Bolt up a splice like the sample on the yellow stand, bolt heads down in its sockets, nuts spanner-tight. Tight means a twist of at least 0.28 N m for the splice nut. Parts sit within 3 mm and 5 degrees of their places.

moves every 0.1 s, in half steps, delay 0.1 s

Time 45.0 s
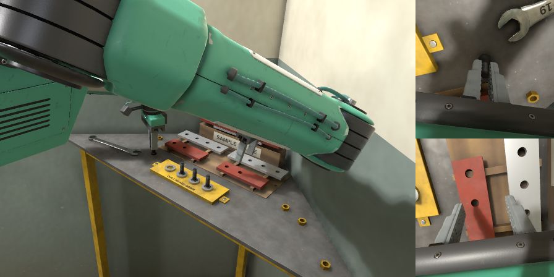C526 R538618467485598511563501578056e553549366 L462629494500600500455500590010e369565484

R547508539482500475500
R527506518490500485500
R508502502499500495500
R500500496
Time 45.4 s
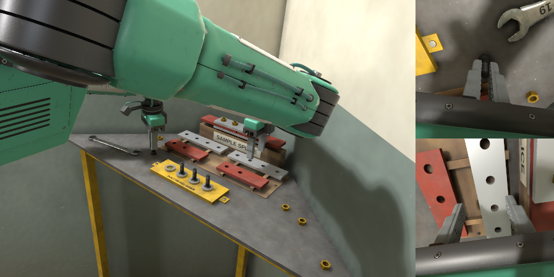C526 R546620474500600499563500578056e545544383 L462629494500600500456500590010e369565484

hold
hold
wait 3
R501500498 L501500498
hold
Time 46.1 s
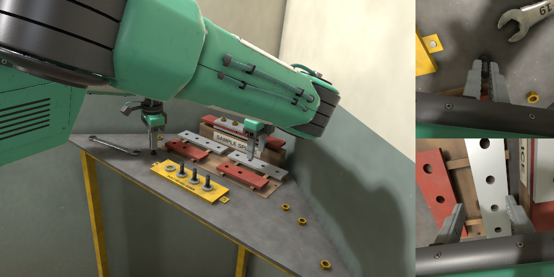C526 R546620474500600500563500578056e545544383 L462629494500600500455500590010e369565484

hold
hold
L506478490
L514460476
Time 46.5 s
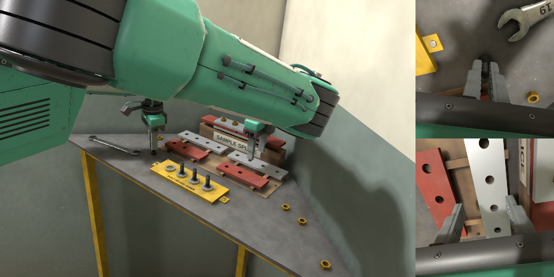C526 R546620474500600500563500578056e545544383 L462628494500600500455500589010e369565484

L532464449e531508495
L548480422500498500500e550522483
L559490405e562528478
L558494406500498500500e564524478
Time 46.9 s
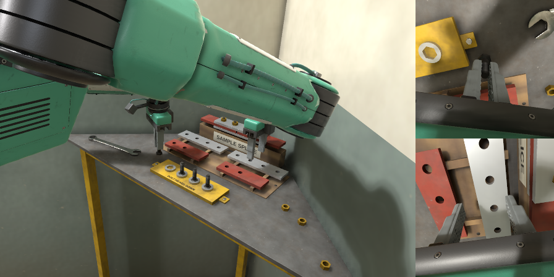C526 R546620474500600500563500578056e545544383 L470622481500600500455500589010e375567483

L548496422500498500500e557520478
L536496440e546514481
L519498465
hold
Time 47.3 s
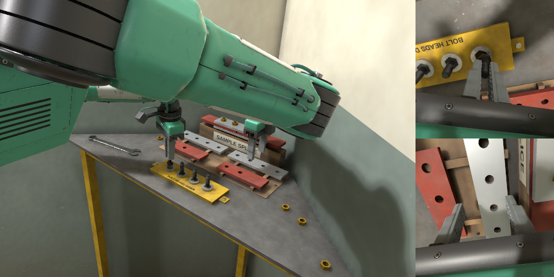C526 R546620474500600500563500578056e545544383 L479622466500600500454500589010e386571478

hold
hold
hold
R503508502 L499502497
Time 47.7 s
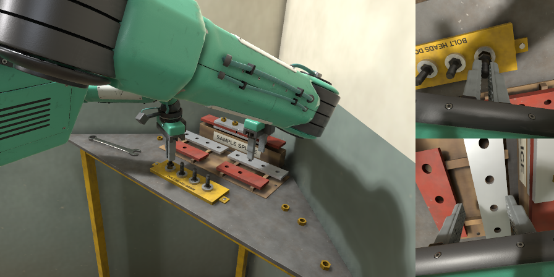C526 R546620474500600500563500578056e545544383 L479622466500600500454500589010e387571478

R506522506 L499506497
R508534507 L498512499
R506538506 L498512499
R503534502 L498510499
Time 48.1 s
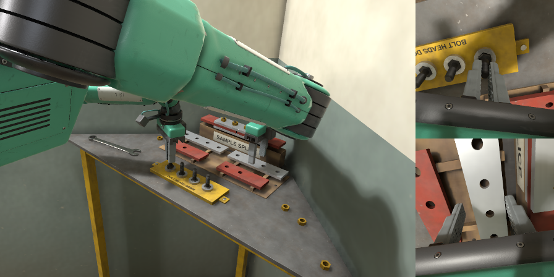C526 R548626475500600500563500578056e542545385 L479624466500600500454500589010e387572478

R500524500 L499506497
R499512497
L499500497
hold
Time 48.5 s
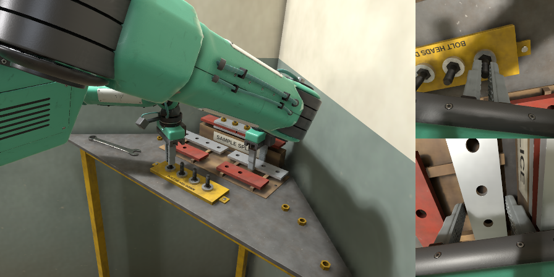C526 R548630476500600500563500578056e539548387 L479625466500600500454500589010e387572477

R498496499500502500484
hold
R499496497500500500500
hold
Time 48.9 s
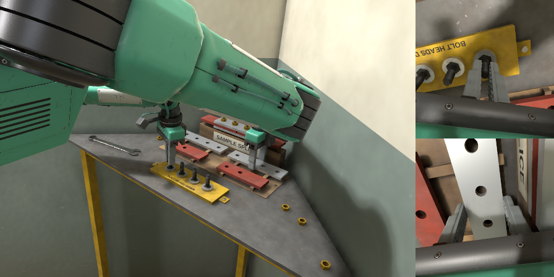C526 R548630476500600500563500577049e539548387 L479625466500600500454500589010e387572477

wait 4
R499496497
hold
hold
L498498499500498500520
hold
L499498497500500500500
hold
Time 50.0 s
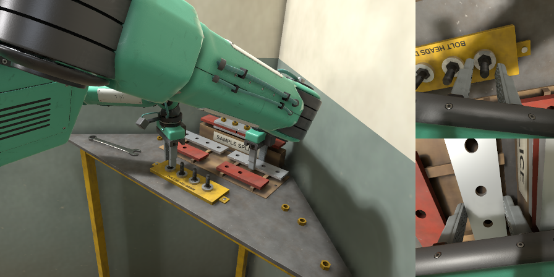C526 R548630476500600500563500578049e539548387 L479625466500600500453500588030e387572477

L499486497
L498464499
L498442503500496500500
L497424510500488500500e506484513
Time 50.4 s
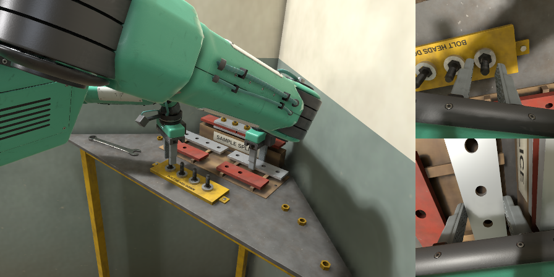C526 R548630476500600500563500578049e539548387 L479622466500600500453500588030e387571478

R498484496 L491436532500460500534e496494507
R493464496 L480476565500422500500e482506499
R476448490 L472506588500398500500e475514492
R448444478 L467516592502390501500e478516487
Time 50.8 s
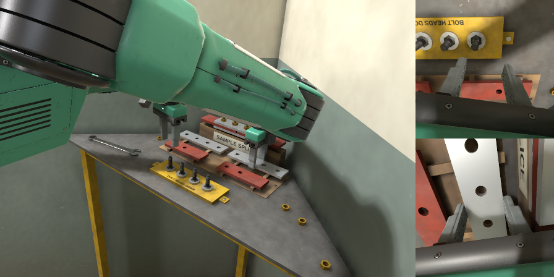C526 R548628476500600500563500578049e541547386 L478611473500600500429500570060e385570480

R426458468 L468516590502390501500e481500500
R413476463 L471518589502390501500e484494507
R407488461 L471518592503390499500e491500499
R407490461 L473518593503390499500e501510491
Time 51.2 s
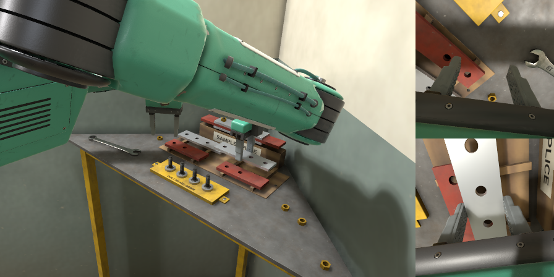C526 R537620471500600500563500577049e546546379 L472614491500600500400500506064e380571479

R407490461 L474516584500400500500e508510491
R406492459 L479514567500418500500
R408490460 L486508543503444499500
R409490461 L493502517503474499500
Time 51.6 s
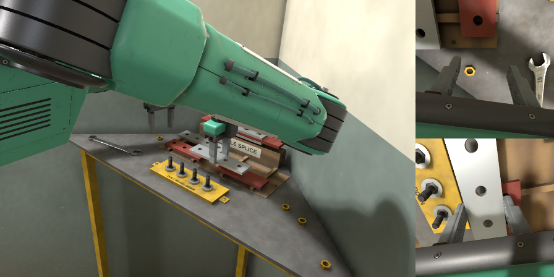C526 R517619464500600500563500577049e547549376 L467619511500600499425499434064e380573478

R416490465
R429490470
R454492480
R480494491
